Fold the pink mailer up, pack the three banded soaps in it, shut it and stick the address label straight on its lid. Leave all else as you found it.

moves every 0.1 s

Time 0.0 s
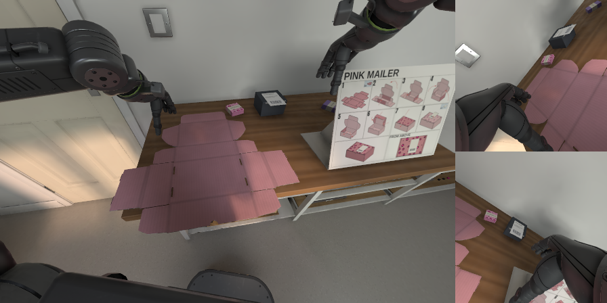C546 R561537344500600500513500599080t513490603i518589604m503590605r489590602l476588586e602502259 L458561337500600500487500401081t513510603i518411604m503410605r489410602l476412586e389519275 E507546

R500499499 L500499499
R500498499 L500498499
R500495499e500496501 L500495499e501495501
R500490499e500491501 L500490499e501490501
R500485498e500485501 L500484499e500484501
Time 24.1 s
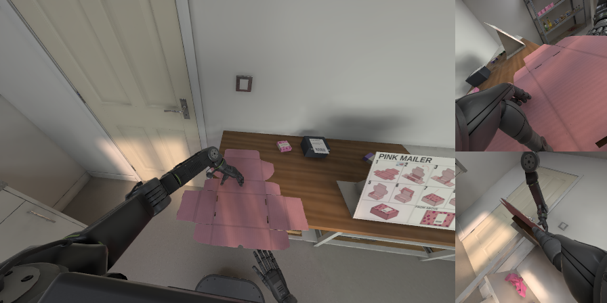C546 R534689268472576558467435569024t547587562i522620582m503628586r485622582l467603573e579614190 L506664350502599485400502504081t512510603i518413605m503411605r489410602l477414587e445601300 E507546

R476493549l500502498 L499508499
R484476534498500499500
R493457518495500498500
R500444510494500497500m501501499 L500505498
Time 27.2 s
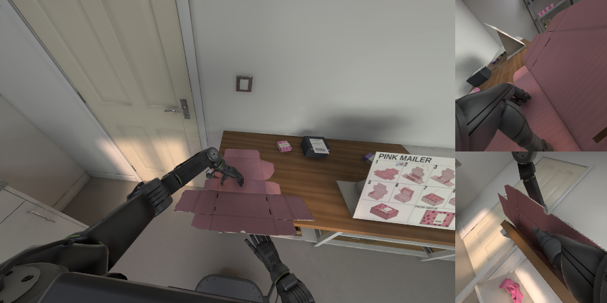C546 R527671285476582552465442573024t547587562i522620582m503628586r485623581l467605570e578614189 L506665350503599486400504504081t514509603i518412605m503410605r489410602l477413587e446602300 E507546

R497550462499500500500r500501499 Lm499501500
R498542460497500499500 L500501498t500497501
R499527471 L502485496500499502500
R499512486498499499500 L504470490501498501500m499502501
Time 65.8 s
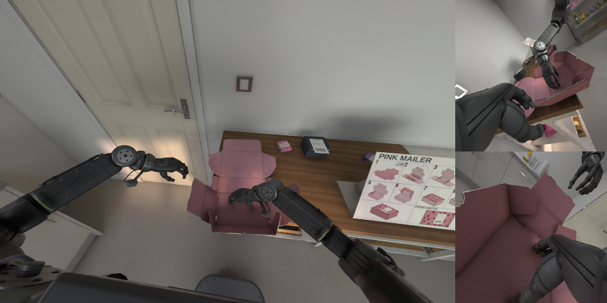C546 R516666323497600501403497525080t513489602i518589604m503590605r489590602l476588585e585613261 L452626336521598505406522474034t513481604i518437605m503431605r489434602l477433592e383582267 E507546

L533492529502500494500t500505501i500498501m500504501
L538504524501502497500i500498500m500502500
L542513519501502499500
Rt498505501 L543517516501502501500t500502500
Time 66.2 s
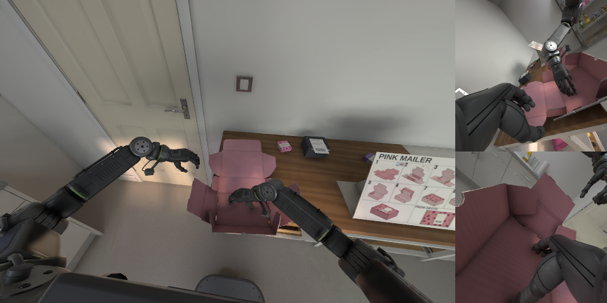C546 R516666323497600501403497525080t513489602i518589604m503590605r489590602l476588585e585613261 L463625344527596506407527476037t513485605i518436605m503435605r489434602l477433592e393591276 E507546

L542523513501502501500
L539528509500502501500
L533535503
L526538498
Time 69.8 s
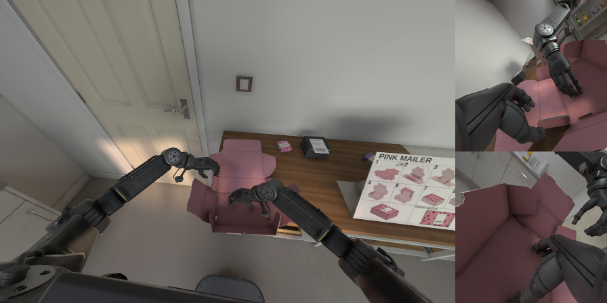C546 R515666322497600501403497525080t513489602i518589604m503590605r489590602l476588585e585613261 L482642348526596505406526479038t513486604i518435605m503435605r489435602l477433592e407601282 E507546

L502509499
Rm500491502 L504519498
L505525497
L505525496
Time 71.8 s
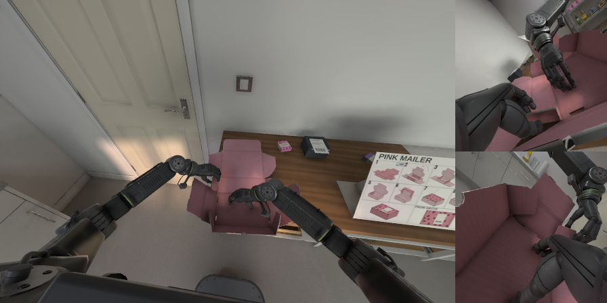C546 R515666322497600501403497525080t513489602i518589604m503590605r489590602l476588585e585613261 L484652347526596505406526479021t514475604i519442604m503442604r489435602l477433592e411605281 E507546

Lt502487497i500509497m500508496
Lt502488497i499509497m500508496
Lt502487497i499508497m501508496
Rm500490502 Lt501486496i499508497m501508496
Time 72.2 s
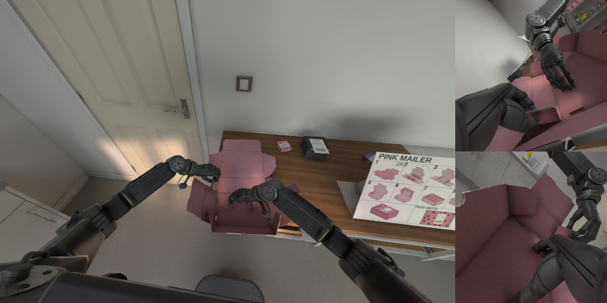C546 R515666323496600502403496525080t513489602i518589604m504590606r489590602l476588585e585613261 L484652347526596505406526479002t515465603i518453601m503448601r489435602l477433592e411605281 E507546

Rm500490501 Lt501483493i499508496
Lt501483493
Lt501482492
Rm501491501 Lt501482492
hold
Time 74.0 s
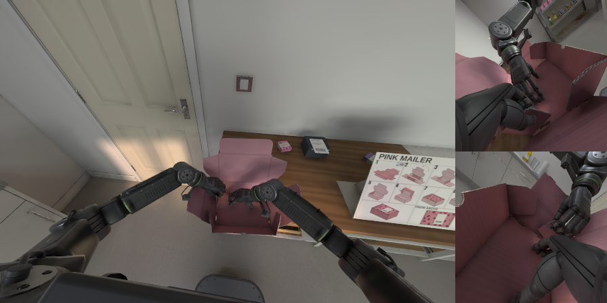C546 R515666322497600501403497525080t513489602i518589604m503590605r489590602l476588585e585613261 L488655328505600501400505496000t509462603i517452601m504451599r489435602l477433592e408604280 E507546

L501507492499503503500
hold
hold
hold
hold
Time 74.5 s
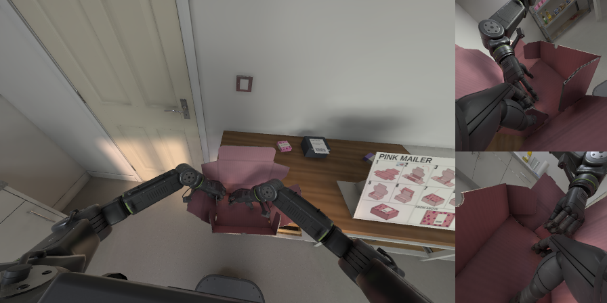C546 R515666322497600501403497525080t513489602i518589604m503590605r489590602l476588585e585613261 L488657326502600500400502498000t509462603i517452601m504451599r489435602l477433592e409604280 E507546

hold
hold
Rm500491503
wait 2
R501484498t499514503i500495501m500492500r500495500l500496502
R501462497499501499500t500513502i500490501m500489499r500489500l500492504
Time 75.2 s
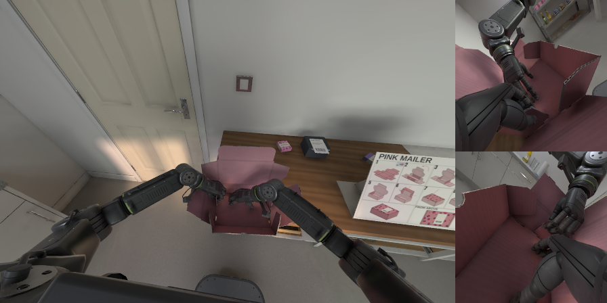C546 R516665322497600501403497525080t512493603i518587605m503586606r489589602l476587586e586613261 L488657326502600500400502498000t509462603i517452601m504452599r489435602l477433592e409604280 E507546

R499447491501505502500i500494501m500491499r500489500l500492504
R498450482503510506500t501502500i500496500m500496500r500496500
R497460475504515509500t500507500i500496500m500498500r500497500
R496469471505518511500t501525498i500486500m500494499
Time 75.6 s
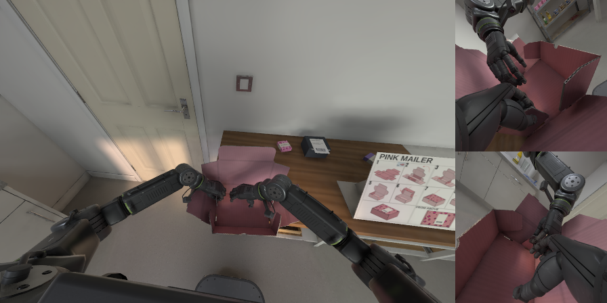C546 R515649318493600504406492532064t513502605i517580606m503578606r489580603l476579590e592612256 L488656326502600500400502498000t509462603i517452601m504451599r489435602l477433592e408604279 E507546

R495475469505519511500t500498500i500499500m500500499
R495478468505519512500m500501500l501498501
R493485465507519512500
R490494460508517513500l501500500
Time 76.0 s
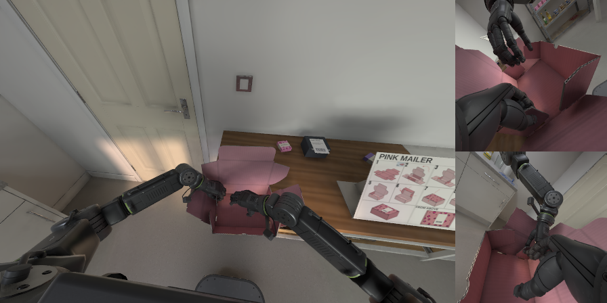C546 R512640307480597515419475554061t513503605i517577606m503577605r489578602l477578591e595615240 L488656326502600500400502498000t509462603i517452601m504451599r489435602l477433592e408604280 E507546

R487507455511516514500l500501500
R484517451512514514500
R483522448514514514500
R482525447514513513500
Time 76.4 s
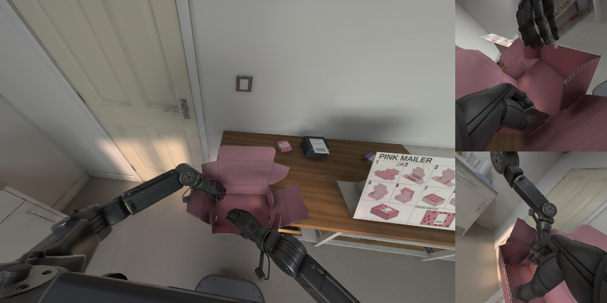C546 R507643294470590530434457562063t513501605i517577606m503577605r489578602l477578590e589619211 L488656326502600500400502498000t509462603i517452601m504451599r489435602l477433592e408604280 E507546

R482527448514513513500
R482530452514512513500
R485536468514508513500
R488542486515503512500
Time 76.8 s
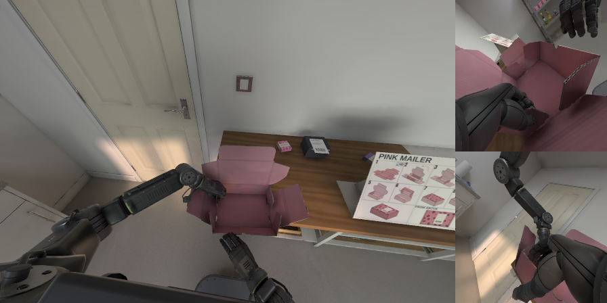C546 R500654277461576552455435561063t513501605i517577606m503577605r489578602l477578591e574614186 L488656326502600500400502499000t509462603i517452601m504451599r489435602l477433592e409604281 E507546

R491542502514499510500
R493535513511498508500
R494519519504498504500
R494503523497499499500
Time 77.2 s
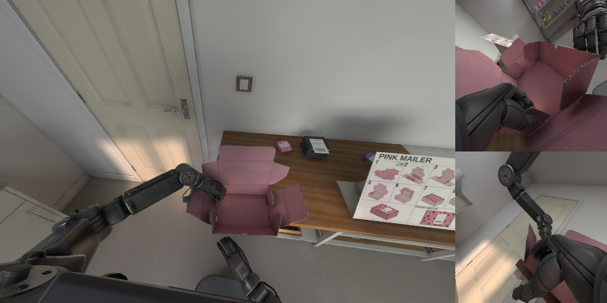C546 R497666280453563561461423550063t513501605i517577606m503577605r489578602l477578591e569620193 L488656326502600500400502499000t509462603i517452601m504451599r489435602l477433592e409604280 E507546

R497489522490500493500
R499480520486500489500
R502478518483500486500
R503480516483500486500
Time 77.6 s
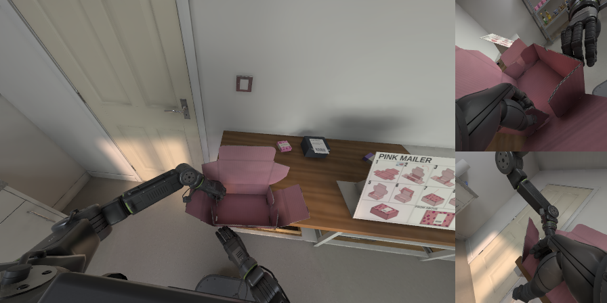C546 R496662287461577551453436561063t513501605i517577606m503577605r489578602l478576591e570621197 L488656326502600500400502499000t509462603i517452601m504451599r489435602l477433592e409604281 E507546

R502486511488500490500l499503499
R501493505l498504499
Rl498505498
hold
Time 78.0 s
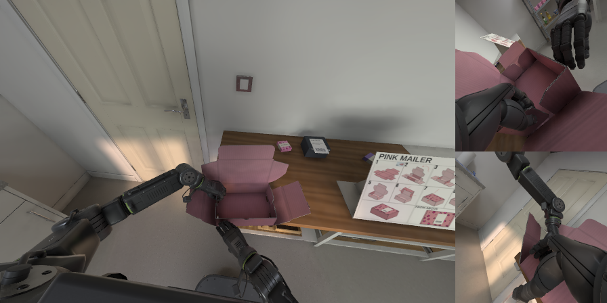C546 R497659290468585542448447567063t513501605i517577606m503577605r489578602l478577591e571622200 L488656326502600500400502499000t509462603i517452601m504451599r489435602l477433592e409604280 E507546

Rl498505498
L500501499501500500500
Rl498505498 L500502498507500500500
L500502497514499500500
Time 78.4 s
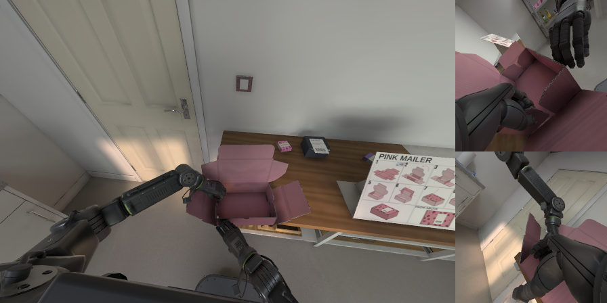C546 R497659290468585542448447567063t513501605i517577606m503577605r489578602l477578590e571622200 L488657326502600505400502498000t509462603i517452601m504451599r489435602l477433592e408604280 E507546

L500502496518499499500
Rl498504498 L500501496520499499500
L500501496521499499500
L500501495521499499500
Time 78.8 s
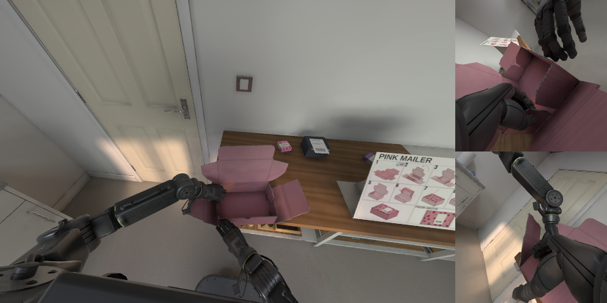C546 R497659290468585542448447567063t513501605i517577606m503577605r489578602l477579590e571622200 L488657326502596529400503497000t510462603i517453601m504451600r489435602l477433592e404605274 E507546

L500501495521499499500
Rl499504498 L500501495521499499500
L501501496521499500500
L501501496521499500500
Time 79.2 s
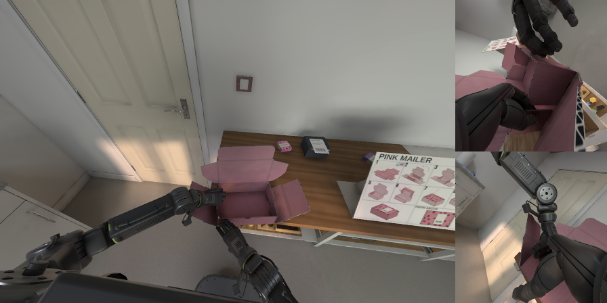C546 R497659290468585542448447567063t513501605i517577606m503577605r489578602l477579590e571622200 L488657326502586552400505497000t510463603i517453601m504451600r489435602l477433592e402608266 E507546

L501502496522498500500t504491495
L500502496522498500500t505490495m500506497
L500502495522498500500t505489494
L500502496522499501500t506483491m500506496
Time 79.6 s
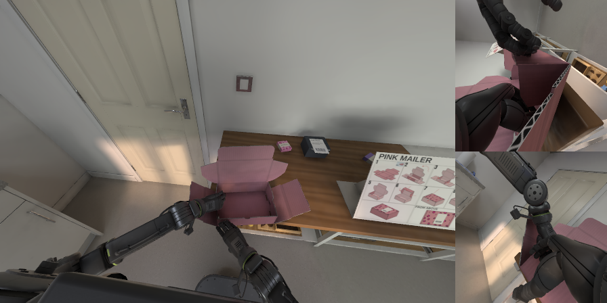C546 R497659290468585542448447567063t513501605i517577606m503577605r489578602l477579590e571622200 L488657326501569572400506496000t512465603i517455600m504453599r489435602l477433592e404613254 E507546

L500503496522499501500t507480489
L500504496520499501500m501506496
L500504496514499501500
hold
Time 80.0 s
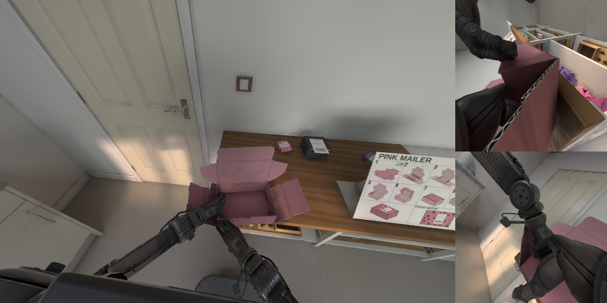C546 R497659290468585542448447567063t513501605i517577606m503577605r489578602l477578591e571622200 L488657325500553585400506496000t513464603i517454600m505453599r489435602l477433592e409618242 E507546

hold
hold
hold
R510489493498493499500t500501500r500499500l499501500
R518479488496487496500t500509500i500496500m500497500l499500500
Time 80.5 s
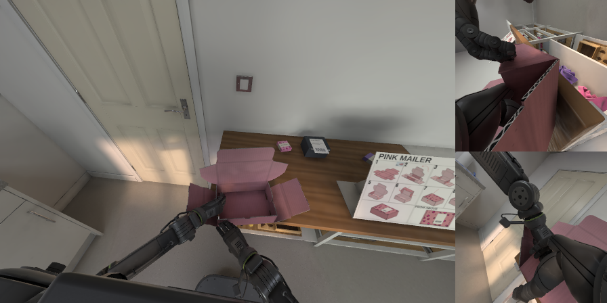C546 R497659289468585542448447567063t513501605i517577606m503577605r489577602l477578591e573622201 L488657325500553585400506496000t513464603i517454600m505453599r489435602l477433592e410618241 E507546

R521469495492485492500t501520500i500491501m500494500l500499500
R516464507488488488500t501529496i500485499m500491499
R512460516486490485500t500493499i500502499m500502500
R511459519486490484500t499483500e512501564
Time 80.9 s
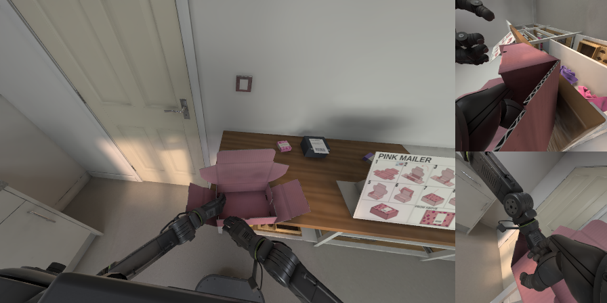C546 R504646290473593526431463562034t513522604i517567605m503570605r489577602l477577591e588620217 L488657325500552585400506496000t513464603i517454600m505453599r489435602l477433592e410618241 E507546

R518462523488487486500i500509500e516493567
R526466528491483489500
R535471532494480491500
R540473535496479493500
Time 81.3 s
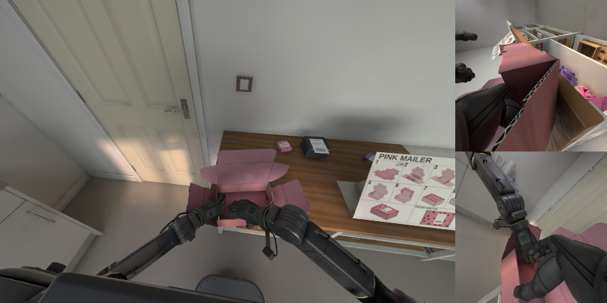C546 R512635298484598511416481551059t512503604i517576605m503576605r489577602l477577590e596615239 L488657325500553585400506496000t513464602i517454600m505453599r489435602l477433592e410618241 E507546

R542474536497478495500
R544475535497479496500
R549478530498483498500
R556482524499488500500
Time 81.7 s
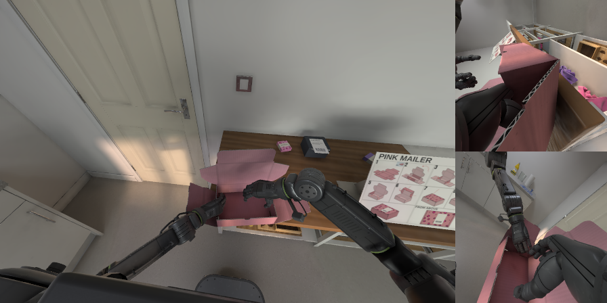C546 R528626310488599504405488529060t512503604i517576605m503576605r489577602l477577590e606602252 L488657325500553585400506496000t513464602i517454600m505453599r489435602l477433592e410618240 E507546

R561488516500493503500e524478488 L499502500
R564491512501496504500
R565493510501498504500
R565494510501499504500e521476483
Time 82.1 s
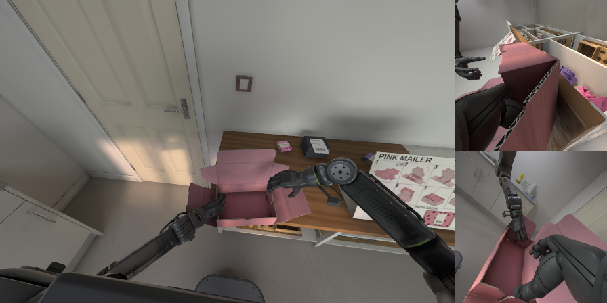C546 R547623315484599503404484523060t512503604i517576605m503576605r489577602l477577590e614594247 L488657325500553585400506496000t513464602i517454600m505453599r489435602l477433592e409618241 E507546

R565496509501499503500e520473487
R565498509e518471492
R564501509500499498500e515471497
R562506508499500496500e512473501
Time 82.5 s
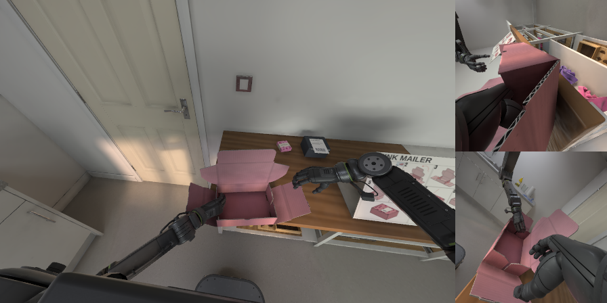C546 R570622319481598504404480521060t512503604i517576605m503576605r489577602l477577590e621584244 L488657325500553585400506497000t513464602i517454600m505453599r489435602l477433592e409618241 E507546

R556518503500501498500e509480499
R548531498500503501500
R537545492502505505500
R525555488503506509500
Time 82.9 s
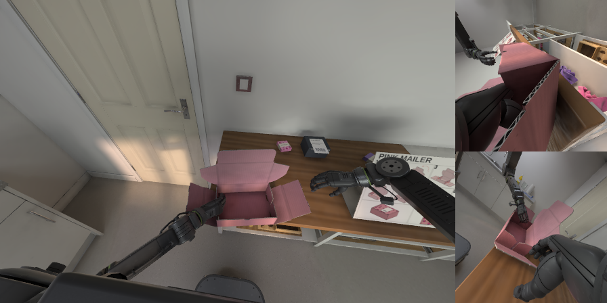C546 R591631319480598505405479523060t512503604i517576605m503576605r489577602l477577590e623581242 L488657325500553585400506497000t513464602i517454600m505453599r489435602l477433592e409618241 E507546

R511558489504507513500
R497554493505507515500
R481542496504507514500
R470526497503505510500
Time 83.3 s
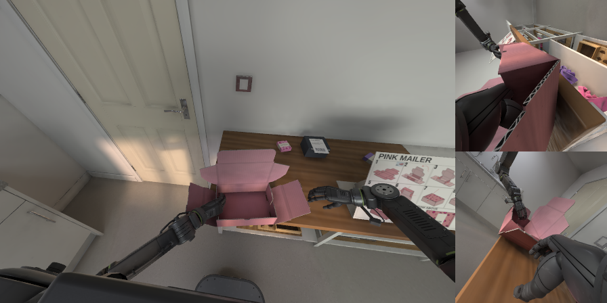C546 R592650317463592512413461529060t512503604i517576605m503576605r489577602l477577590e617592240 L488657325500553585400506496000t513464602i517454600m505453599r489435602l477433592e409618241 E507546

R465502500502500504500e497505497
R465482503500496498500
R465470506499492494500
R465468508498489492500
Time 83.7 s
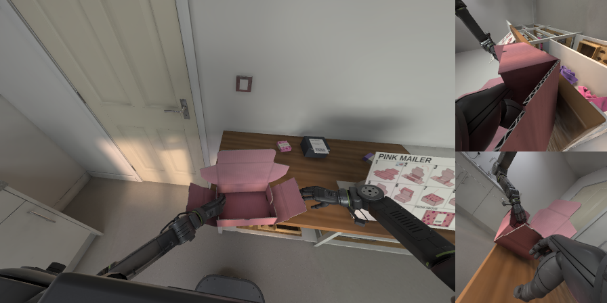C546 R581649318461591513413459528060t512503604i517576605m503576605r489577602l477577590e618592240 L488657325500553585400506496000t513464602i517454600m505453599r489435602l477433592e410618241 E507546

R463470510498487491500
R461473511498486490500
R458477512498485489500
R459481511499484489500
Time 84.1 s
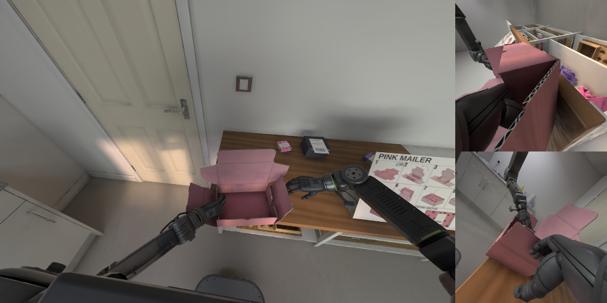C546 R566639322473596504405472512060t512503604i517576605m503576605r489577602l477577590e616590249 L488657325500553585400506496000t513464602i517454600m505453599r489435602l477433592e410618241 E507546

R471488508499488492500
R485494504
R495498500
hold
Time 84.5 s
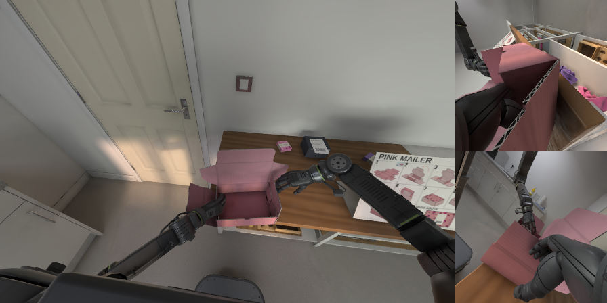C546 R559636324479598500402479502059t512503604i517576605m503575605r489577602l477577590e613590256 L488657325500553585400506496000t513464602i517454600m505453599r489435602l477433592e410618240 E507546

hold
hold
Rm500501500
hold
R499499499
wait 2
R482503496500498496500m500502500
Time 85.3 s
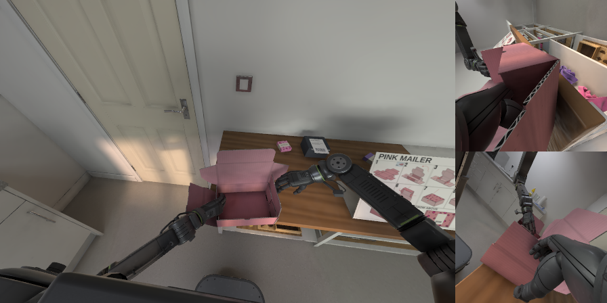C546 R559636323479598500402479502060t512503604i517576605m503575605r489577602l477577590e613590256 L488657325500553585400506496000t513464602i517454600m505453599r489435602l477433592e410618240 E507546

R466508494500497492500
R456516494500497488500
R458524495500498486500
R469533497501499488500e484510515
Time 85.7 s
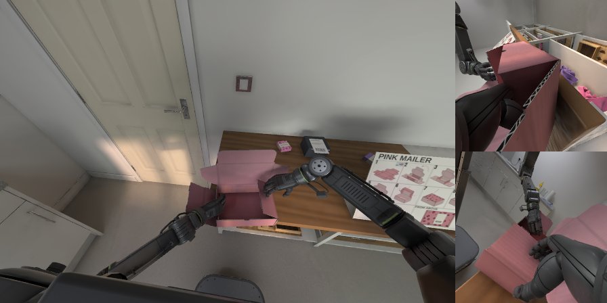C546 R547641322491600499400491499059t512503604i517574605m503575605r489577602l477577590e609593261 L488657325500553585400506496000t513464602i517454600m505453599r489435602l477433592e410618240 E507546

R482539498501500491500m500502501
R496539498
R506537499500500497500
R514531501500499495500
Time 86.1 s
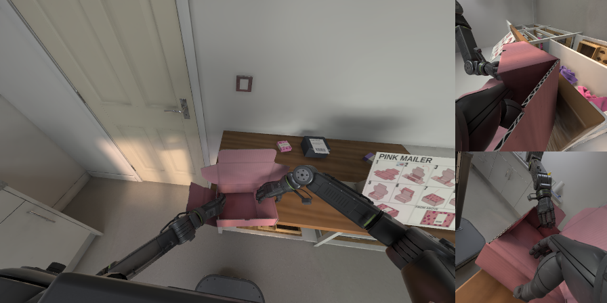C546 R544654322499600500400499499061t512503604i517576605m503577606r489577602l477577590e605597263 L488657325500553585400506496000t513464602i517454600m505453599r489435602l477433592e410618241 E507546

R518526503501498492500
R513517502501498493500m500499500
R507508501
Rm500498500
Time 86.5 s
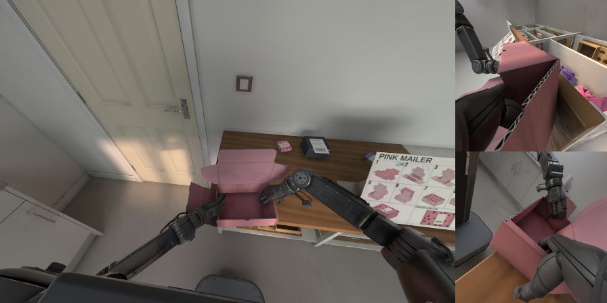C546 R549661323506600500400506497061t512503604i517577605m503577606r489577602l477577590e603598263 L488657325500553585400506496000t513464602i517454600m505453599r489435602l477433592e410618241 E507546

Ri500498500
hold
Rm500498499
Rt500503500m500500499r500498500l500494501 Lt502491497
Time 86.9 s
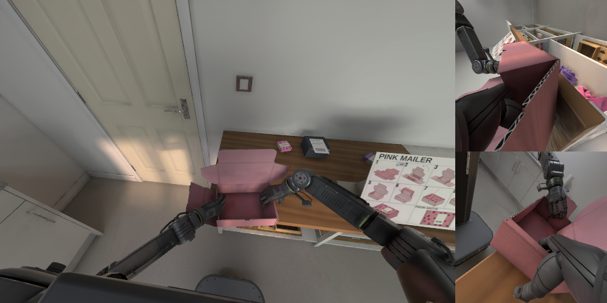C546 R549661323506600501400506497061t512503604i517576605m503577605r489577602l477577590e604598263 L488657325500553585400506496000t513464602i517454600m505453599r489435602l477433592e410618241 E507546

Rt500506500i500499500r500496500l500491501 Lt503485495
Rr500496500l500492501 Lt504479492
Rt500505500r500501500l500494500 Lt505472487
Rt500505500r500501500l500494500 Lt507468482
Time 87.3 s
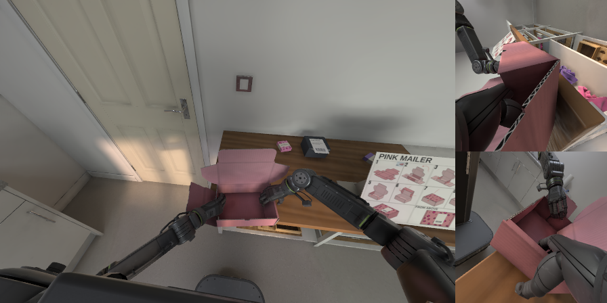C546 R549661323506600501400506497055t512509604i517576605m503577605r489575602l477568592e604598263 L488657325500553585400506496000t513463604i517454600m505452599r489435602l477433592e410618241 E507546

Rt500505500l500499500 Lt508466477
Rt500504500l500501500
Rt500504500
Rt500503500
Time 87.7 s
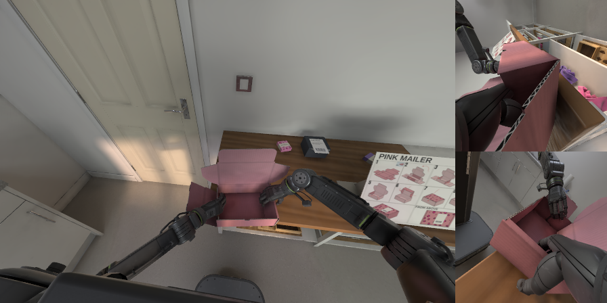C546 R549661323507600501400507497049t513515604i518576605m503577605r489575602l477569591e604598263 L488657325500553585400506496000t514460603i517450601m506449600r489435602l477433592e410618241 E507546

Rt500503500
Rt500503500
hold
Rt500502500
Rt500502500
Rt500502500
Rt500502500
Rt500502500
Rt500502500
Rt500502500
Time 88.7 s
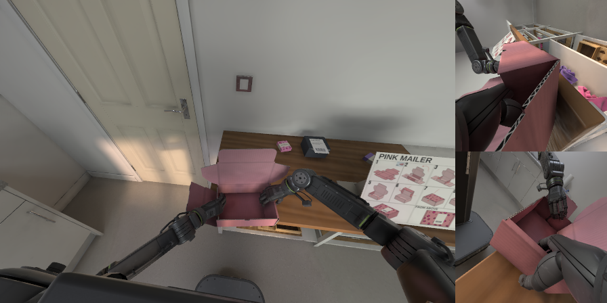C546 R549661323506600501400507497042t513522604i518576605m503577605r489575602l477569591e604598263 L488657325500553585400506496000t514460603i517450601m506449600r489435602l477433592e410618241 E507546

Rt500502500
Rt500502500
Rt500502500
Rt500502500
Rt499502500
Rt499502500
hold
Rt500501500
Rt500501500
Rt500501500
Rt500501500
Rt500501500
Rt501507497i500493500m500496500r500499500l500503500
